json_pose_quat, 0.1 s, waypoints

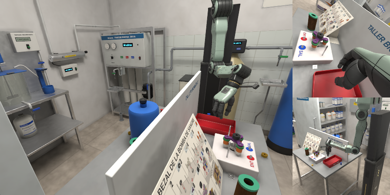R 526 111 139, -3 3 -100, 76 -65 -5, 32, tips 19 31 149, 31 82 150, 8 82 149, -13 48 79. Base. Camera 1381 85 576, -80 -46 -38, -47 88 -5
{"arm": {"position": [0.526, 0.111, 0.139], "rotation": [0.022, -0.907, -0.421, 0.006], "gripper": 0.032, "thumb": [0.019, 0.031, 0.149], "index": [0.031, 0.082, 0.150], "middle": [0.008, 0.082, 0.149], "ring": [-0.013, 0.048, 0.079]}, "base": [0.000, 0.000, 0.000]}

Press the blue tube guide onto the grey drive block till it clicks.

{"arm": {"position": [0.475, 0.086, 0.118], "rotation": [0.016, -0.960, -0.280, 0.017], "ring": [-0.013, 0.049, 0.079]}}
